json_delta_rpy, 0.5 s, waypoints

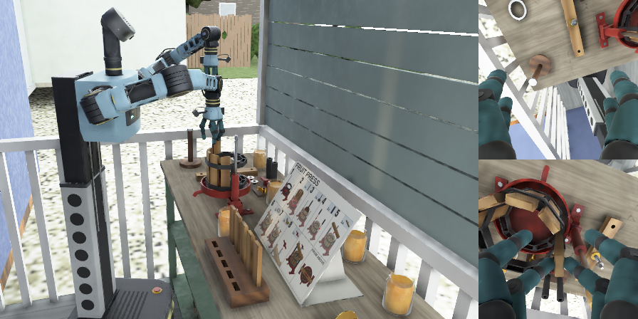R 421 59 263, 0 0 -100, -62 79 0, 57, tips 19 -37 131, 19 37 131, -19 13 130, -19 -11 129. L 387 338 436, 0 0 -100, 0 -100 0, 112, tips 19 66 131, 19 -66 131, -19 -66 131, -19 66 131. Base. Camera 573 -1519 742, -2 94 -34, 100 3 2

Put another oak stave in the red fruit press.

{"right": {"position": {"x": -0.8, "y": -0.2, "z": -40.9}, "rotation": {"roll": 0.1, "pitch": -0.1, "yaw": 0.0}, "thumb": {"thumb_x": 0.0, "thumb_y": 0.1, "thumb_z": 0.0}, "index": {"index_x": 0.0, "index_y": -0.3, "index_z": 0.0}, "middle": {"middle_x": 0.0, "middle_y": -6.1, "middle_z": -2.0}, "ring": {"ring_x": 0.0, "ring_y": 5.8, "ring_z": -2.1}}, "left": {"position": {"x": -0.5, "y": 0.2, "z": 0.1}}, "base": {"forward": -0.1, "left": -0.1, "turn_left": 0.0}}
